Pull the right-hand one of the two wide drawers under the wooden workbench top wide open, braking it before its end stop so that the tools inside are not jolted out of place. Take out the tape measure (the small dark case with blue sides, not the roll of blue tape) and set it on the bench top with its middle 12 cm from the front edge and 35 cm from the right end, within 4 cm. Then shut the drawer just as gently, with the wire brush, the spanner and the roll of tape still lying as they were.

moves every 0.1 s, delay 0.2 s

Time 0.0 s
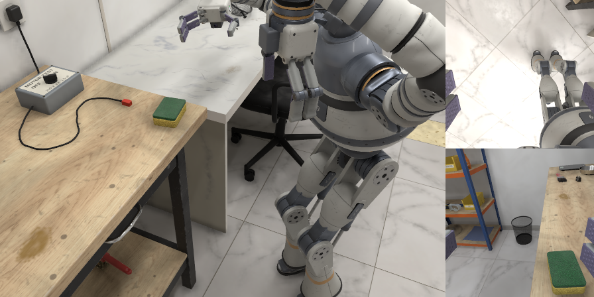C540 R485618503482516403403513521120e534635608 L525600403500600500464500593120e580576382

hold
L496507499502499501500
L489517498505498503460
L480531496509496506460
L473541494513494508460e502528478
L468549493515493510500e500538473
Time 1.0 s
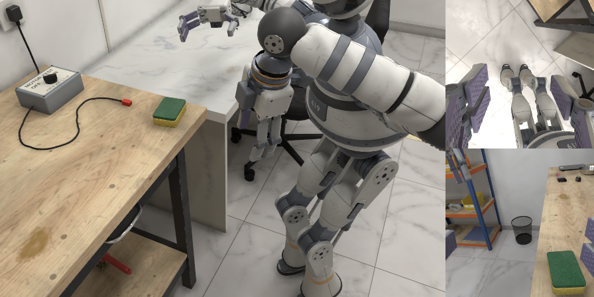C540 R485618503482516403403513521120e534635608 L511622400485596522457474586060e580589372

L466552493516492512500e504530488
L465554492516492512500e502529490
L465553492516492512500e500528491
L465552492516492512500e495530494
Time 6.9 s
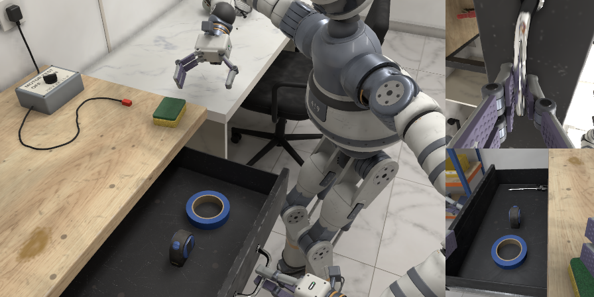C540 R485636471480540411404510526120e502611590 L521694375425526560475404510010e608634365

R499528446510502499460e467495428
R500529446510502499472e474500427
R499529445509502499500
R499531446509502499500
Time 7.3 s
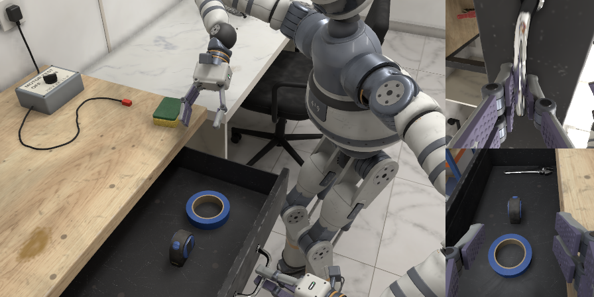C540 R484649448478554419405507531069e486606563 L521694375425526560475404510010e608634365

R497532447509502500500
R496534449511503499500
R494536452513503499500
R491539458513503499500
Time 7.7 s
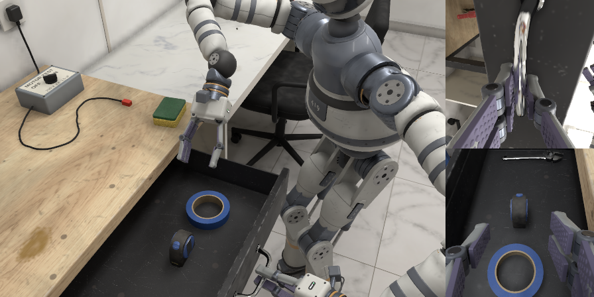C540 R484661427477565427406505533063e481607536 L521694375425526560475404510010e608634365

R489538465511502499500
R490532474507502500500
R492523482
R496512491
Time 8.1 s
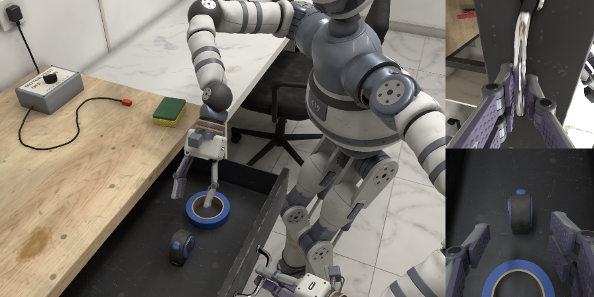C540 R481675412477576439407501536063e485610513 L521694375425526560475404510010e608634365

R498504497
hold
R500500500500500500500
hold
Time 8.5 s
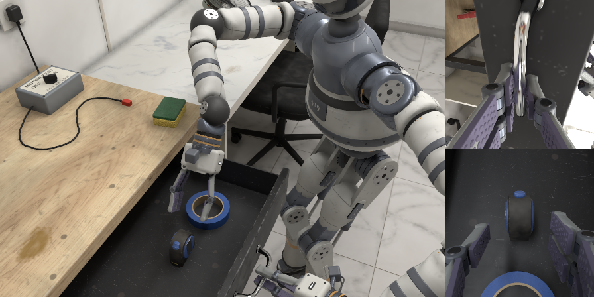C540 R479680408476577440407500537063e487614506 L521694375425526560475404510010e608634365

hold
hold
R498506494
R495512489
R493520483
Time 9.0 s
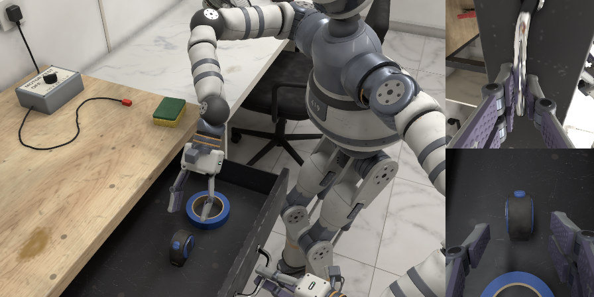C540 R479680408476577440407500537063e486614507 L521694375425526560475404510010e608634365

R492523481
R492525480
R492524480500499500460
R493520484499499500460
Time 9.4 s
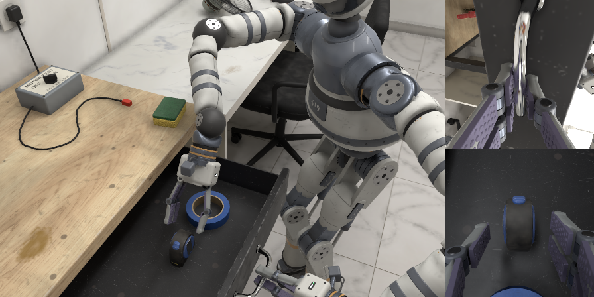C540 R477686403476577441407500537063e489620501 L521694375425526560475404510010e608634365

R495515488499500500460
R498508494499500501460
R500503497500500501460
R500501499500500501490
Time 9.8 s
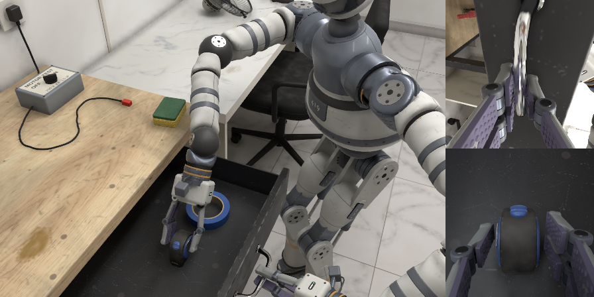C540 R474694397477577440407501536043e492627495 L521694375425526560475404510010e608634365

R500501500500500500490
R500501500500500500490
hold
hold
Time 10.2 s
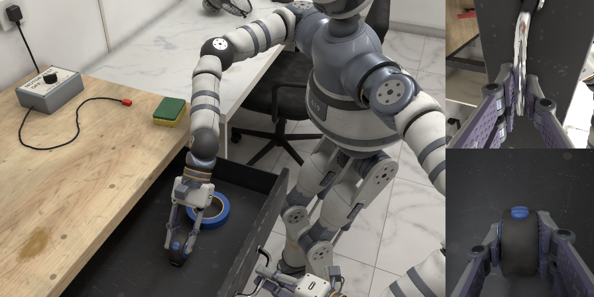C540 R474695396477577440407500536032e493628494 L521694375425526560475404510010e608634365

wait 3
R500489500
R500475500500501501500
R500455499500502501500
R500444500500504500500
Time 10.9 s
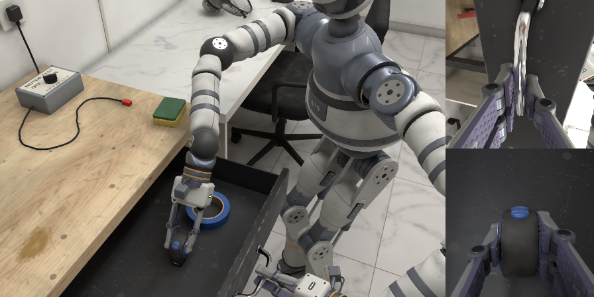C540 R474693396477577440407500536032e493628494 L521694375425526560475404510010e608634365

R500438500500506500500
R500437500500507500500
R498436501500508500500
R493438504500509500500
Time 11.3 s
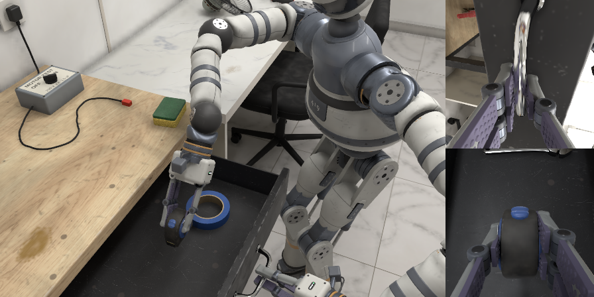C540 R474672396473577442409500542032e492616496 L521694375425526561475404510010e608634365

R481445511500510500500
R467455519500511500500
R455471526500511500500
R448485530500510500500
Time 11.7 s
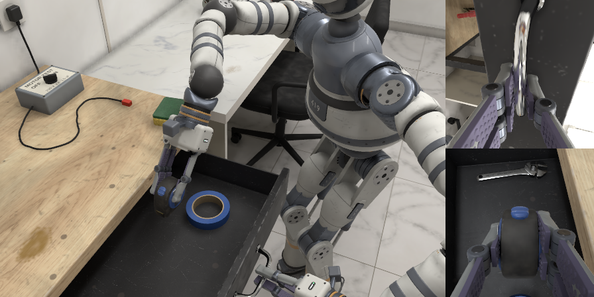C540 R470651399466577446415499552032e495604497 L521694375425526561475404510010e608634365

R446495532500509501500
R445499533500509501500
R445500533500509501500
R446502532500509500500
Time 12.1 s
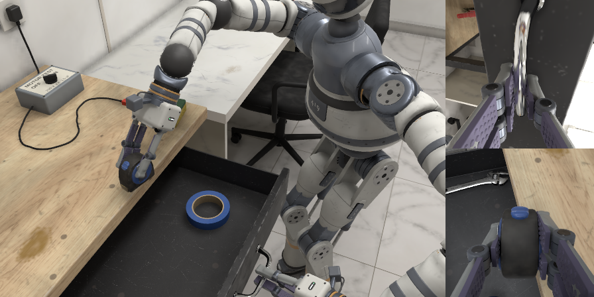C540 R453645408461577450421500561032e492603503 L521694375425526561475404510010e608634365

R450508530500509500500
R455514527500508500500
R469519518500507501500
R481519511500505501500
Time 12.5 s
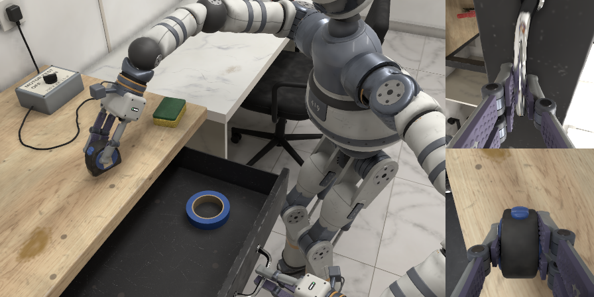C540 R430647421455577455430500571032e488606506 L521694375425526561475404510010e608634365

R492512504500503501500
R498505502
hold
hold
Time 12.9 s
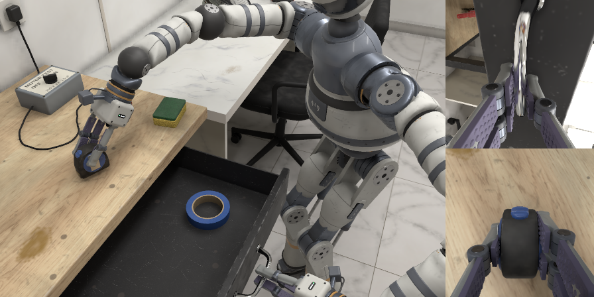C540 R422654425452577458434500575032e487611506 L521694375425526561475404510010e608634365

hold
hold
hold
R501499499
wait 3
R501502500
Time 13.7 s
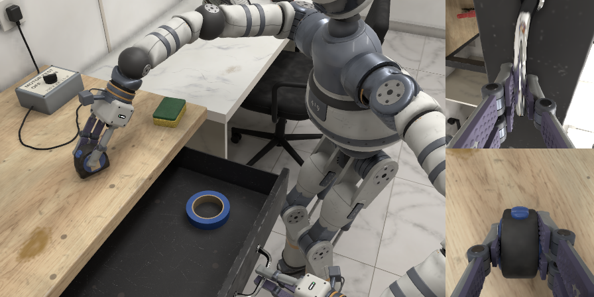C540 R423654425452577458434499575032e487611506 L521694375425526561475404510010e608634365

R501505501
R501507501
R500507501500500500524
hold
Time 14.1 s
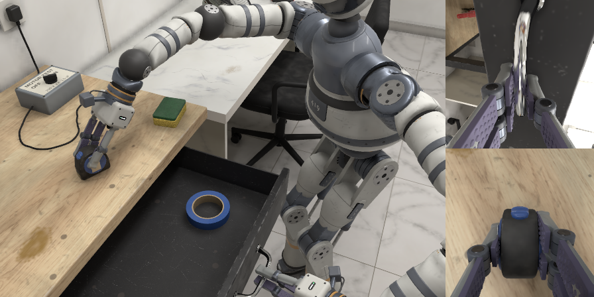C540 R423655425452577458434499575032e487611506 L521694375425526561475404510010e608634365

R500502500
R501501500
hold
hold
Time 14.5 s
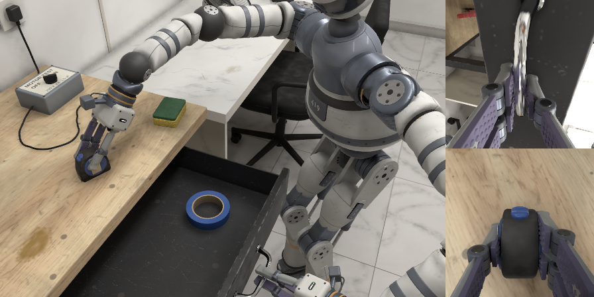C540 R423656425452577458434499575034e487612507 L521694375425526561475404510010e608634365

hold
hold
R505492505 L497501502
R511483509 L490501506
R518472515 L478501511
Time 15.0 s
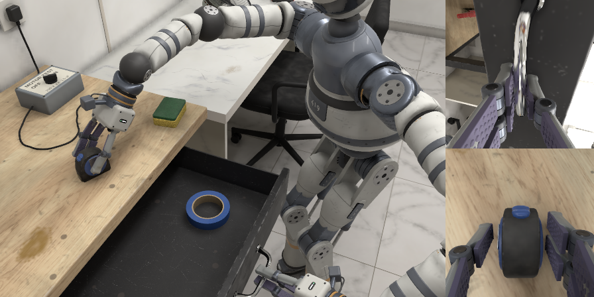C540 R423657425452577458434499575056e487612507 L521694375425526561475404510010e608634365

R521466518 L467501516
R522463521 L456501521
R522465520 L450501524
R518473515 L446501526
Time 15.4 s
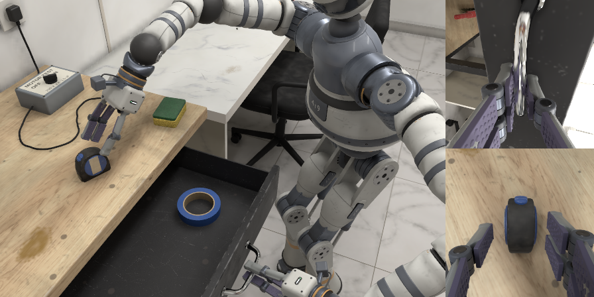C540 R430646431451576458434499575056e485604516 L513694379425526561474404510010e605636364

R512480511 L444501527
R506489505 L443501527
L443501527
R500500500 L443501527
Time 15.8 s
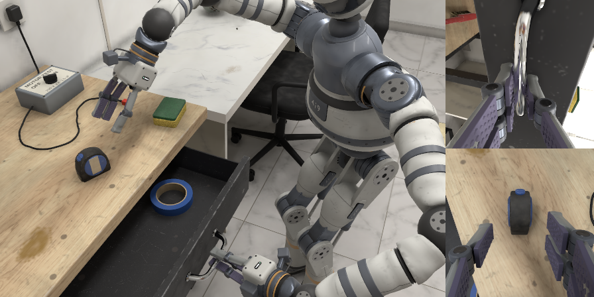C540 R436636437451576458434499575056e486596524 L494694387425527561474404510010e594641364

L444501527e454516512
L444501526e453515516
L444501526e452513519
L447501525
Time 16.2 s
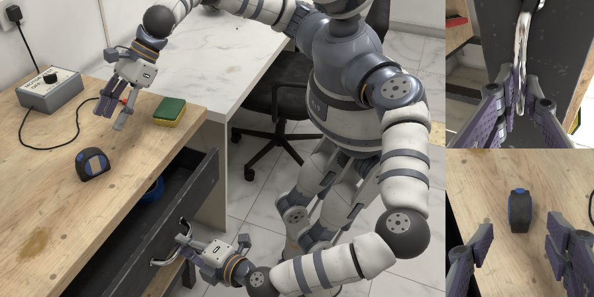C540 R436636437451577458434499575056e486596525 L473694396426526561474404510010e577646367

L453501522
L462501518
L471501514
L478501511
